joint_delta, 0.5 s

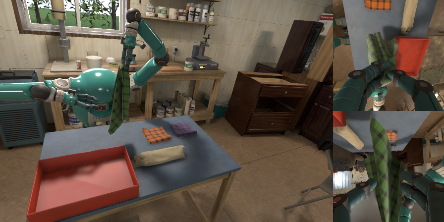R joints 101 92 -48 121 154 -45 -141, 428 -63 252, -2 94 -34, -100 -3 0, 40, tips 0 -29 145, 12 28 147, -12 28 147. L joints 165 58 -68 75 -58 116 69, 430 94 444, 20 -19 -96, 98 3 20, 0, tips 0 5 145, 12 -3 147, -12 -3 147. Torso joints 321. Base. Camera 1330 -113 689, -79 40 -46, 40 91 11

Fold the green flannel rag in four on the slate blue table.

R483492526545443559575500t500501500i500500500m500500500 L505505484503485499550500t500478487i500520489m500520489 B500500500
